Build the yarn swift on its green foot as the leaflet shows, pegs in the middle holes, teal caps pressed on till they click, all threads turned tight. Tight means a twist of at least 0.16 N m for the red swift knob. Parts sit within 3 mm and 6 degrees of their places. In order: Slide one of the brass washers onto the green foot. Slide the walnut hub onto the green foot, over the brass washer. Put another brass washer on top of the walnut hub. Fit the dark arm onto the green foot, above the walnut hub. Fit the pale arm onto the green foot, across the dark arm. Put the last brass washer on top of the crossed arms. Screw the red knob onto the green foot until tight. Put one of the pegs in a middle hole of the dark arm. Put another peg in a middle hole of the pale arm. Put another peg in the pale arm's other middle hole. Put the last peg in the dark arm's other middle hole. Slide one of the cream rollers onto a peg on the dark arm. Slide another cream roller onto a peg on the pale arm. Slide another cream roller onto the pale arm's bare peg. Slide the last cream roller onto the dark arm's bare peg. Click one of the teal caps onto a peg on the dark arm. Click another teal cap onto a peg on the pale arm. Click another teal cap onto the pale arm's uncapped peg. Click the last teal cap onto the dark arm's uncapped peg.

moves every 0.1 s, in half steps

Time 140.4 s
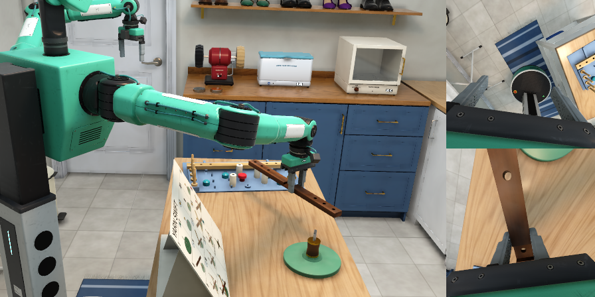C522 R567675595501600501414501449031e515600526 L404601752500600500580500440110e317561744

R525494391500528500500e447502425
R522494391499528502500e446504426 Le475504496
R521492390499530502500
R518494390500530500500
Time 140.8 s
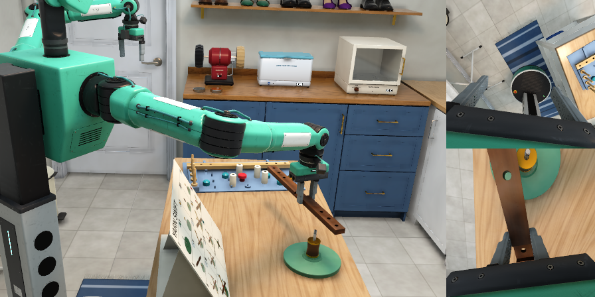C522 R571672571501600501405501468031e506601513 L404601752500600500580500440110e317562744

R513496390500528500500
R513494387500528500500
R513494390502528501500e441508445
R512504394499526502500e446506452
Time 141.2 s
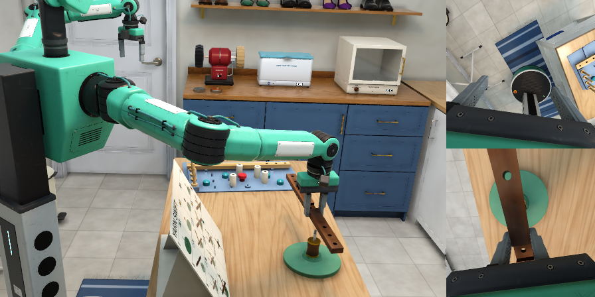C522 R572671547501600502401501489031e497601503 L404601752500600500580500440110e317562744

R511516406499524502500e450506460
R509528439500516500500
R506536472
R504528491
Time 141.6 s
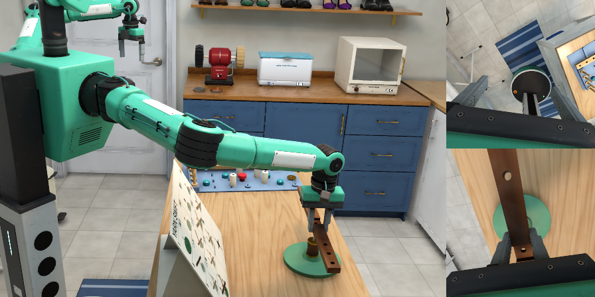C522 R573676535501600502400501498031e493602500 L404601752500600500580500440110e317561744

hold
hold
R503506500
hold
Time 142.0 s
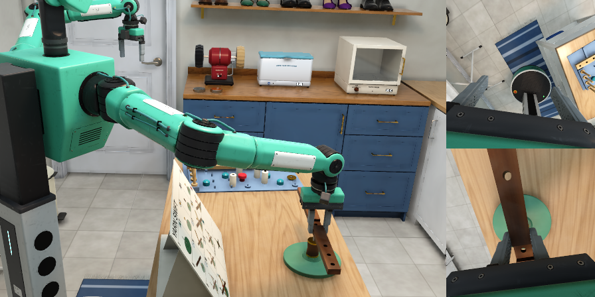C522 R573676535501600502400501498031e493602500 L404601752500600500580500440110e317561744

R503510502502502501500
R504514505502504501500
R505516504
R504516501
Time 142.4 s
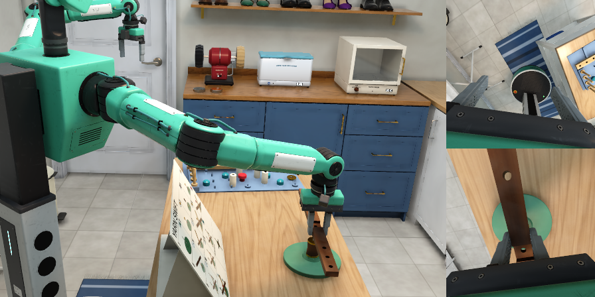C522 R573678536501600502400501500031e494602500 L404601752500600500580500440110e317561744

R504516501
R504516501
R503514502
hold
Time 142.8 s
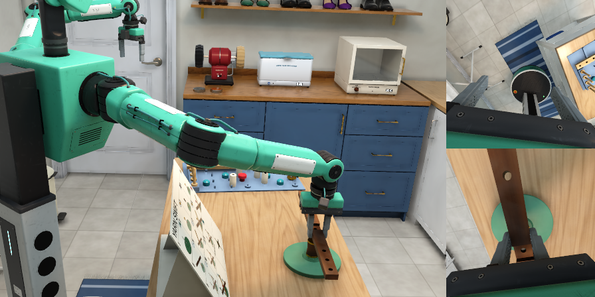C522 R573680536501600502400501500031e494602501 L404601752500600500580500440110e317561744

hold
R504506501
hold
R504510501
R503524500
R503534500
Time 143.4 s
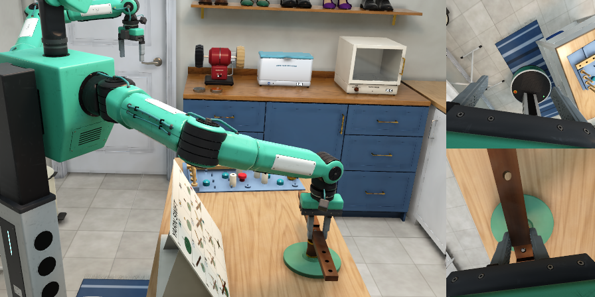C522 R573682536501600502400501500031e495602501 L404601752500600500580500440110e317561744

R504536501
R503532500499500502515
R503520500
hold
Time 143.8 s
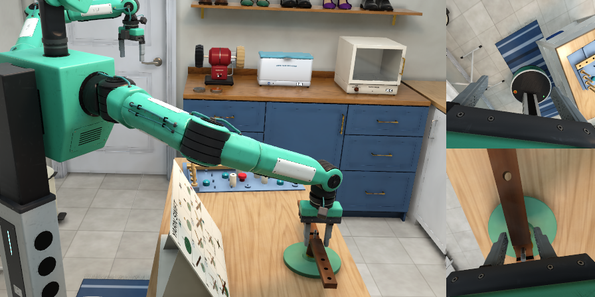C522 R573687536501600502400501500046e496602503 L404601752500600500580500440110e317561744

hold
hold
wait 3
R504508501
R506508499
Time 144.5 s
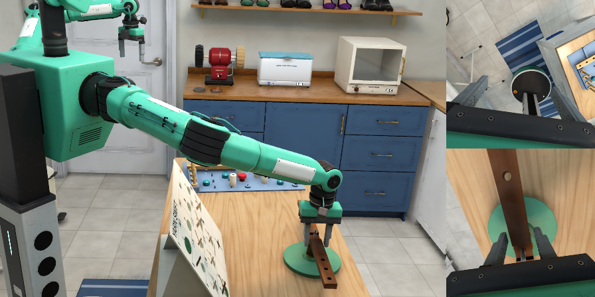C522 R573687536501600502400501500046e496602503 L404601752500600500580500440110e317561744

hold
hold
R503476502e466506472
R504448508500498500500
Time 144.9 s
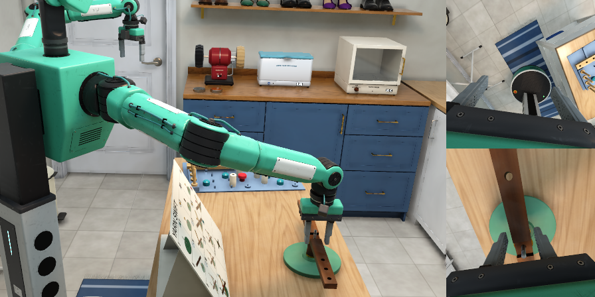C522 R573683536501600502400501500046e496602502 L404601752500600500580500440110e317561744

R501436536500490500500
R498442569499480502500
R498468599499472502500
R495494612500470500500
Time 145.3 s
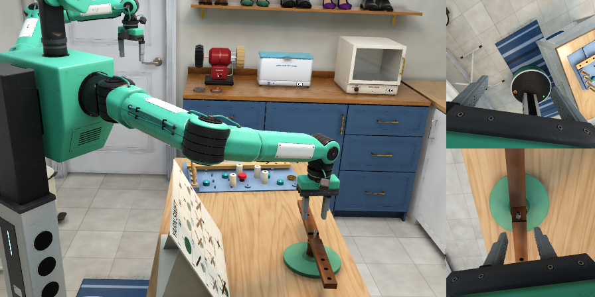C522 R572673552501600501401501484046e497601503 L404601752500600500580500440110e317561744

R493508618502468501500
R491512614502468501500
R490514616500468500500
R487514616500468500500
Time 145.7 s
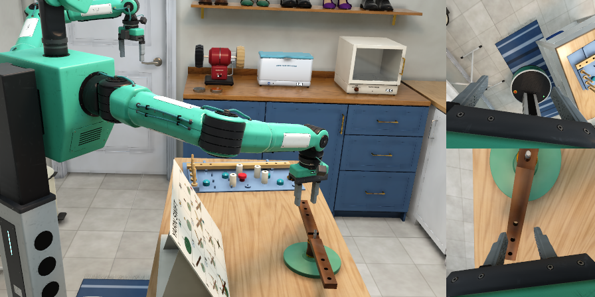C522 R570674576501600501408501462046e506600513 L404601752500600500580500440110e317561744

R483512615502468501500
R479512614502466501500
R477514610500468500500
R474514611500468500500
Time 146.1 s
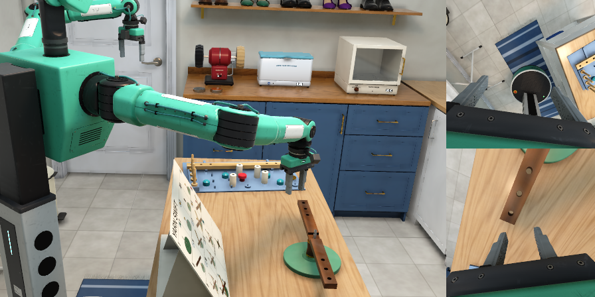C522 R565676600501600501420501440046e515601525 L404601752500600500580500440110e317561744

R471512614500468500500
R471512611500468500500e531494561 Le474500495
R471512611502466501500e530490566
R470510613502466501500
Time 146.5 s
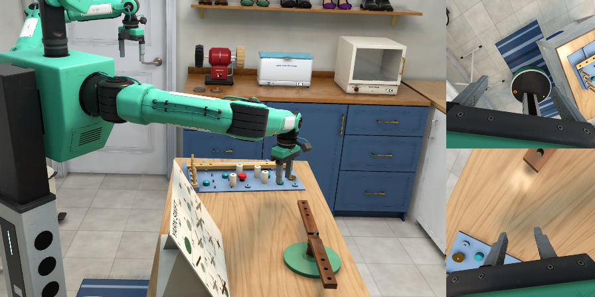C522 R558677624501600501437501422046e523601540 L404601752500600500580500440110e317561744

R467514610499468502500
R465514609500468500500
R465514609500468500500
R465510609500468500500
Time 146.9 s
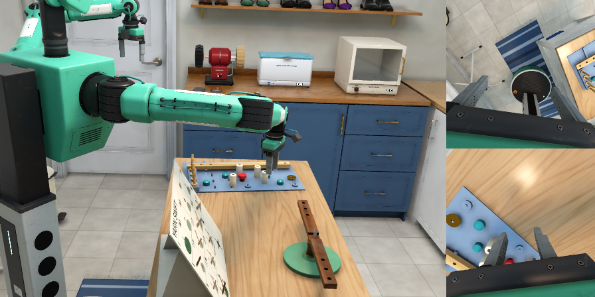C522 R550679648500600501457501410046e528602559 L404601752500600500580500440110e317561744

R464510611500468500500e511494591
R464512611502468501500e508490596
R465512609502468501500e500496596
R464512611500468500500e496500602
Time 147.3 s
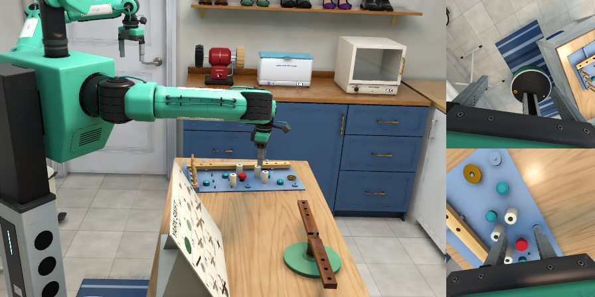C522 R542680671500600501480501402046e530603580 L404601752500600500580500440110e317561744

R464512611500468500500
R465514609500468500500
R466512607500468500500
R466516602501470498500
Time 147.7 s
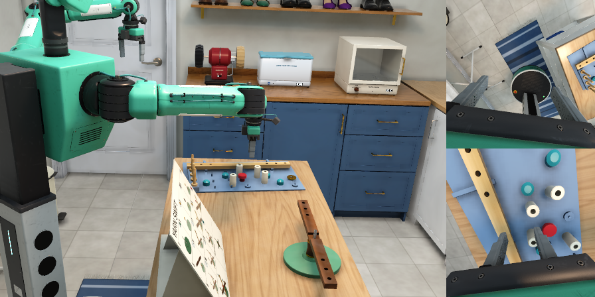C522 R534682694500600500503500400046e527606603 L404601752500600500580500440110e317561744

R476522575503478500500
R487526548502486501500
R497520523500492500500
hold
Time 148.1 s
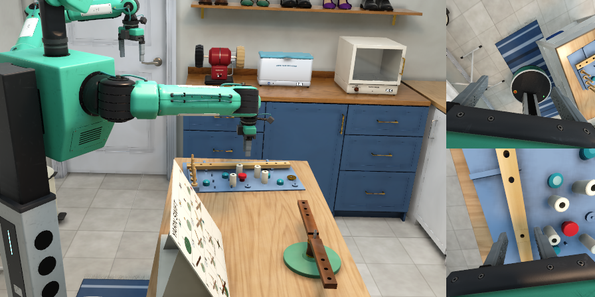C522 R531686703500600500513500401046e523609614 L404601752500600500580500440110e317561744

hold
hold
hold
hold
R502502501
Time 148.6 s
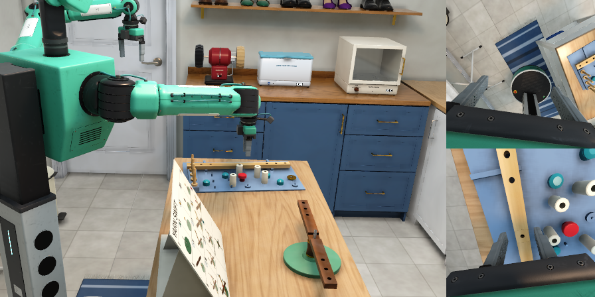C522 R531686703501600501513501401046e523609614 L404601752500600500580500440110e317561744

hold
hold
hold
R503526502
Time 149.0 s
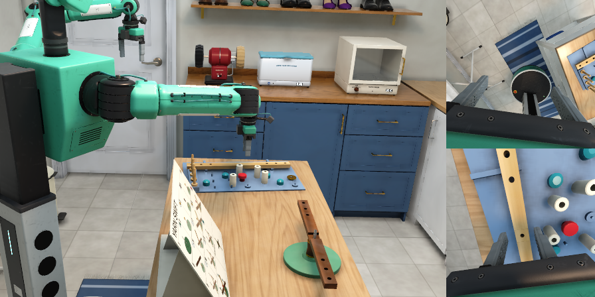C522 R531686703501600501513501401046e523609614 L404601752500600500580500440110e317561744

R503548502
R503562502
R503562502502502501500
R503556500
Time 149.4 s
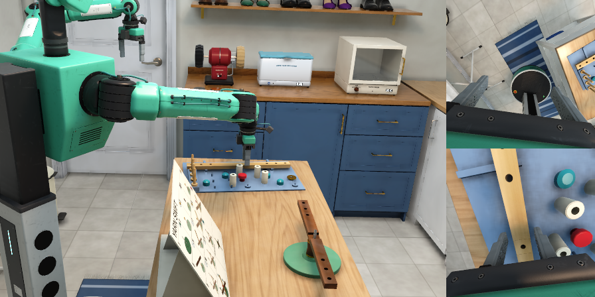C522 R531698703500600501512501401046e521614616 L404601752500600500580500440110e317561744

R503542500
R503524502
hold
hold
R503504502500500500460
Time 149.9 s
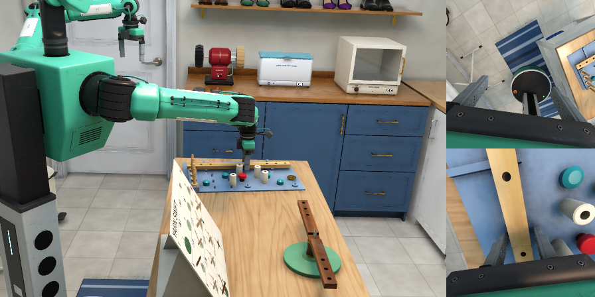C522 R531701703500600501512501401046e520617617 L404601752500600500580500440110e317561744

R504504501500500500460
R504504501500500500460
R504504501500500500490
R503504502500500500490
R503504502500500500490
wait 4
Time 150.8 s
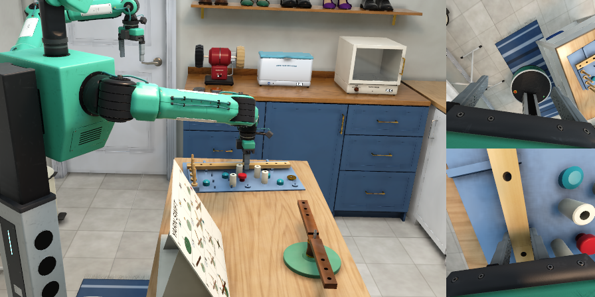C522 R531701703500600501512501401031e520617617 L404601752500600500580500440110e317561744

R503476502
R503444502
R503412502e515436486
R506400495e516430479
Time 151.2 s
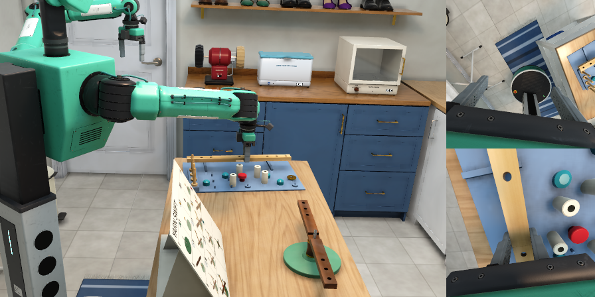C522 R531690703501600501512501401031e522611614 L404601752500600500580500440110e317561744

R513404472e520432460
R521420448
R530452420499502502500
R536476402
